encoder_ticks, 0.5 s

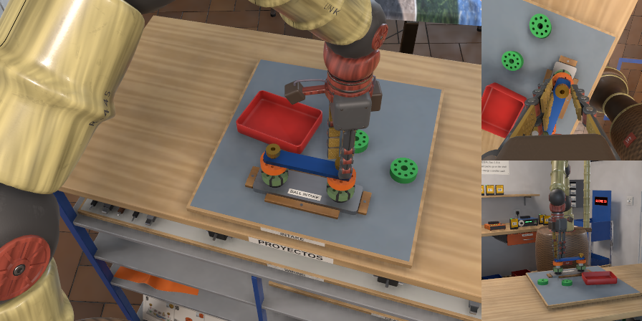R joints 14 16 30 92 0 42 48, 577 -137 134, 0 0 -100, -88 -47 0, 33. Torso joints 259. Camera 9 -295 868, 53 34 -78, 44 -90 -9
2209,2227,2388,3097,2049,2525,2594,33,259

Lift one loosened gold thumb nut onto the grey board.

2209,2239,2362,3118,2048,2515,2748,18,259
